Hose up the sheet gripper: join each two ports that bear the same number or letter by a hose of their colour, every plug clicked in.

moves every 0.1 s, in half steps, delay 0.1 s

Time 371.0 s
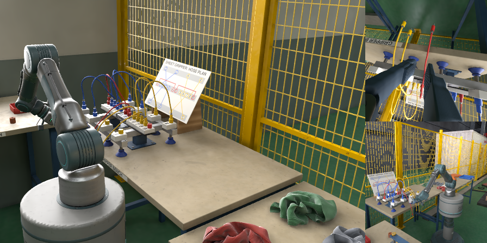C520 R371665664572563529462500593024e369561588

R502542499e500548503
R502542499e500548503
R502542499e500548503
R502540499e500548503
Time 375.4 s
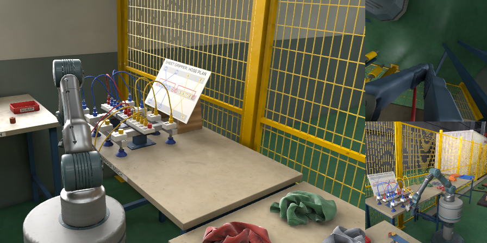C520 R375706665518597514440499580000e389575594

hold
R502498499
hold
hold
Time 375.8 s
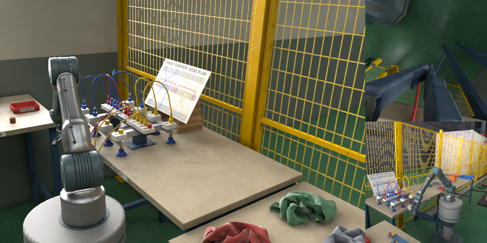C520 R370703661518597514440499580000e387573591

hold
hold
hold
hold
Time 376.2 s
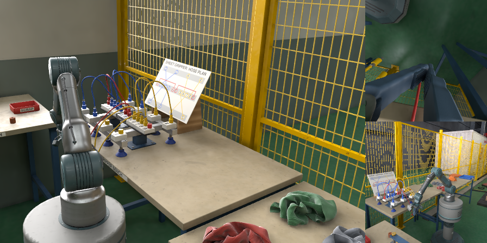C520 R371703661518597514440499580000e387573591

hold
hold
hold
hold
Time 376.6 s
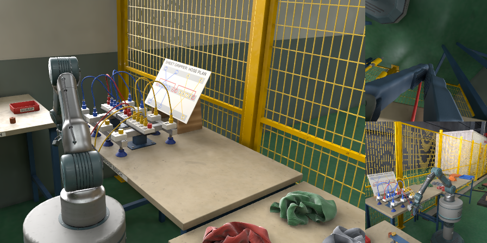C520 R371703661518597514440499580000e387573591

hold
hold
hold
hold
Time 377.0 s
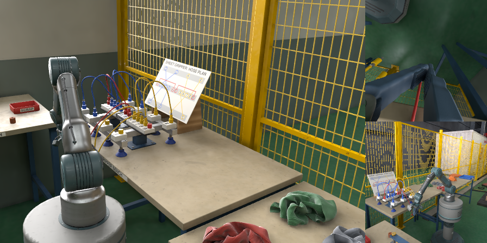C520 R371703661518597514440499580000e387573591

hold
hold
R480492482500502500524
R464482467498504501500
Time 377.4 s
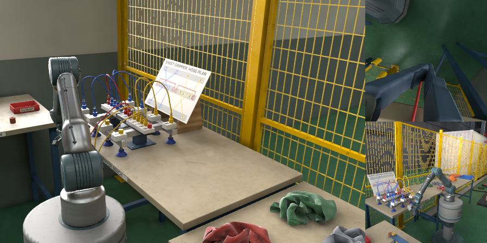C520 R371703661518597514440499580000e387573591

R458448456495510504500
R472412458492516506500
R495384479492514506500
R521376505496506501500
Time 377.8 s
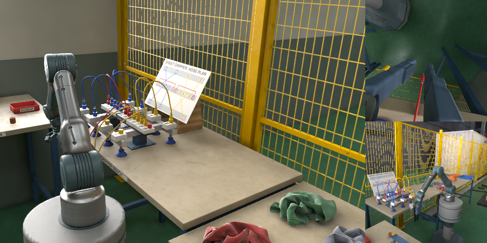C520 R364694654517598510445500584024e386567584

R541386532502496496500
R549404548506490491500
R548430549509488489500
R538454542509488489500
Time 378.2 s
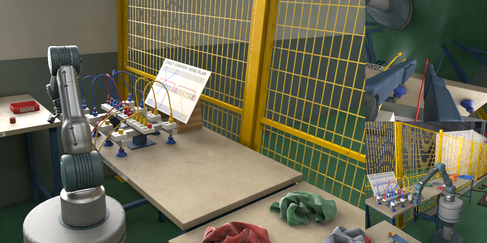C520 R370672659518598511445501583024e393560578

R522476524507492493500
hold
hold
R499498498
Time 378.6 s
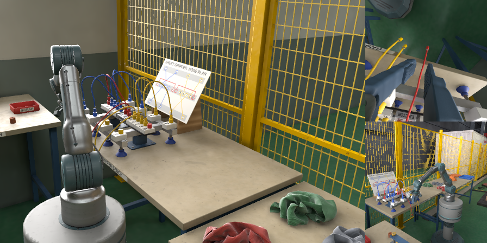C520 R375666665522596516440500580024e395560577

hold
R494512495
R483538490
R472568485500500503500
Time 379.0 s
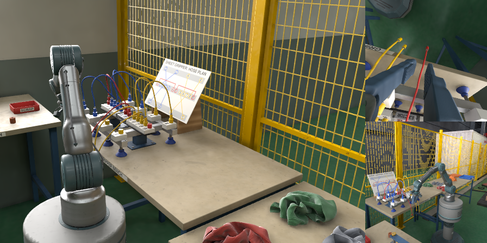C520 R374668665522596517440500580024e394560578

R466592483498500504500
R472606485498500504500
R483612493
R502600503500500503500
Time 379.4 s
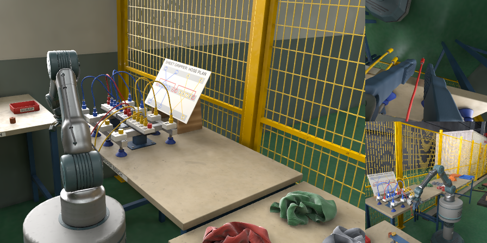C520 R368687663520597515440500580024e389566583

R521576515
R530550521
R528532519
R520518510
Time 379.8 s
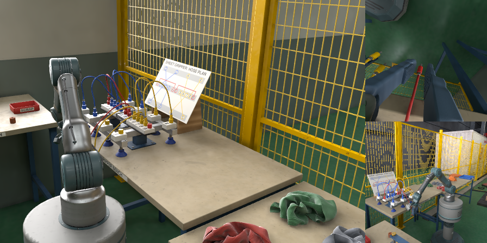C520 R372702666520597515440500580024e388574592

R509506506
hold
hold
hold
R503504498
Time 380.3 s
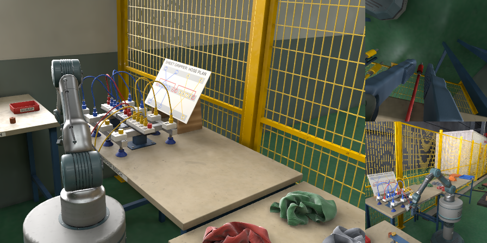C520 R374704667519597515440500580024e389575594

R507512500500500503500
R508516501
R508514501500500503495
R505508496
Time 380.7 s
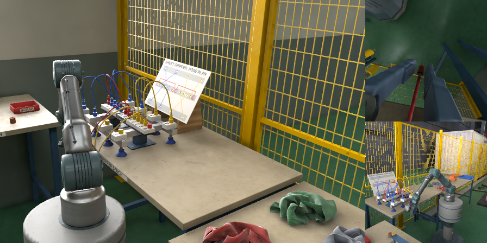C520 R375706667518597515440499580024e389577595

R505502494
hold
hold
hold
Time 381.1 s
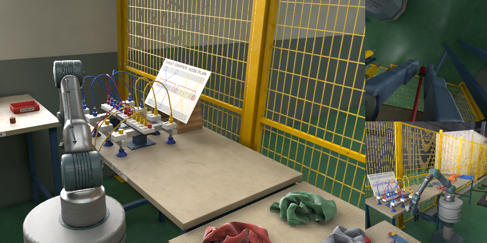C520 R376708667518597514440499580019e390577595

R499496498500500500481
hold
hold
R500498497
hold
